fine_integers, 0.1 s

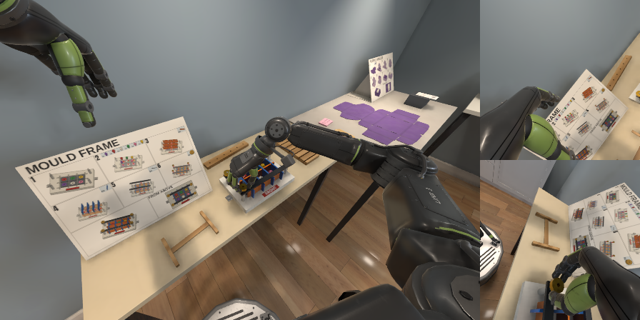R 438 -139 103, 0 -1 -100, 0 100 -1, 19, tips 15 29 124, 24 62 125, 6 64 125, -10 43 56, -22 42 51. L 443 126 424, 0 0 -100, -100 0 0, 96, tips 15 12 123, 21 -106 124, 4 -106 125, -13 -107 122, -28 -104 102. Base. Camera 102 -25 549, 70 -22 -68, -29 -96 0
43786,-13949,10310,-64,-31407,146,1928,1480,2868,12428,2428,6226,12539,583,6367,12529,-1050,4320,5561,-2210,4225,5081,44316,12642,42404,22217,-22193,-30,9600,1507,1198,12309,2109,-10566,12423,399,-10620,12530,-1253,-10689,12155,-2813,-10438,10221,0,0,0

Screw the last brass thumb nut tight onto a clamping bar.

43786,-13956,10000,-65,-31404,139,422,1577,3730,12223,2274,5792,12416,574,5933,12383,-1026,4265,5569,-2151,4176,5089,44329,12640,42399,22210,-22185,-16,9600,1508,1197,12310,2109,-10566,12424,399,-10620,12530,-1253,-10689,12155,-2813,-10438,10221,-4,5,1
